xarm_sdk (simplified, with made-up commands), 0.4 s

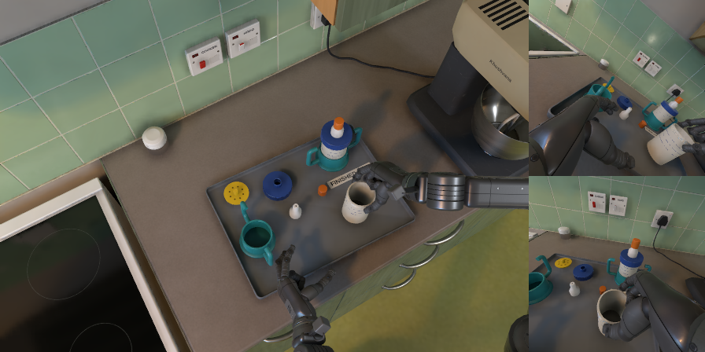R 439 -346 113, 26 40 -88, 84 -54 0, 39, tips 14 9 124, 15 82 125, 6 44 65, -10 41 58, -21 40 53. L 437 -151 75, 17 -94 -31, -98 -17 0, 88, tips 15 5 125, 23 -98 126, 6 -98 125, -10 -40 66, -21 -39 60. Base. Camera 296 130 1137, 31 -32 -90, -77 -64 -3
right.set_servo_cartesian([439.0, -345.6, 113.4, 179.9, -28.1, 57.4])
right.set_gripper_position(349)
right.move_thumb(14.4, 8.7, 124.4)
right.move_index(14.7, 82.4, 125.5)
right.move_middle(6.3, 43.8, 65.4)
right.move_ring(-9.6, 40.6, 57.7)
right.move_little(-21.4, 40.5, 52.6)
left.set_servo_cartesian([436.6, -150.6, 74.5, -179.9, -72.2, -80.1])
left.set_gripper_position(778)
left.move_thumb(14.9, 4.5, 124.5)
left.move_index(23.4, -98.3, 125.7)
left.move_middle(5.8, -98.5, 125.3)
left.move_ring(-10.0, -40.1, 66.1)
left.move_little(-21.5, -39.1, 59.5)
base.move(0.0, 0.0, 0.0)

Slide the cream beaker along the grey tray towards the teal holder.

right.set_servo_cartesian([444.9, -257.5, 111.6, 180.0, -28.1, 65.8])
right.set_gripper_position(216)
right.move_thumb(15.1, 27.2, 123.3)
right.move_index(16.3, 63.4, 123.4)
right.move_middle(6.3, 44.8, 62.9)
right.move_ring(-10.1, 41.5, 56.5)
right.move_little(-21.3, 41.3, 51.7)
left.set_servo_cartesian([436.9, -150.7, 74.4, -179.9, -72.2, -80.1])
left.set_gripper_position(774)
left.move_thumb(15.1, 4.3, 124.4)
left.move_index(23.4, -98.2, 125.7)
left.move_middle(5.8, -98.5, 125.2)
left.move_ring(-10.1, -39.5, 66.0)
left.move_little(-21.1, -39.1, 60.3)
base.move(0.0, 0.1, 0.0)
